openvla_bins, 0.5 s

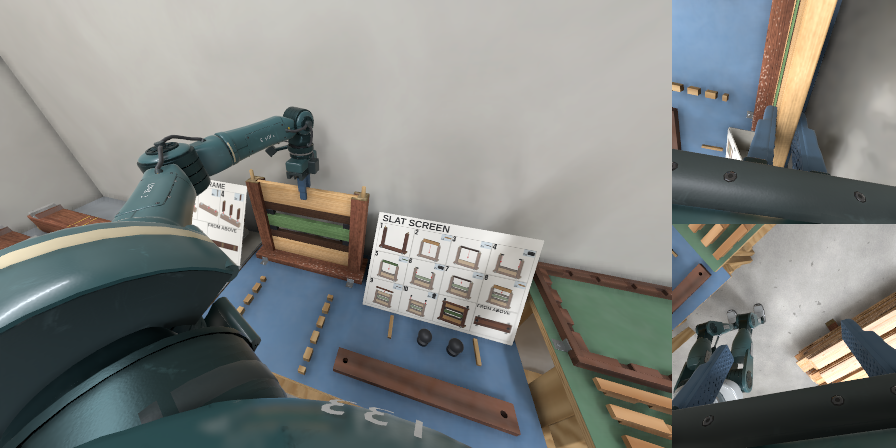R 543 170 -49, 0 79 61, 75 41 -53, 110. L -95 -93 690, 0 79 61, 30 -58 75, 16. Base. Head 42 38. Camera 648, 0 -79 -61

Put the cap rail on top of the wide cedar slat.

128 128 128 128 128 128 255 128 125 125 128 128 128 78 128 128 128 128 128
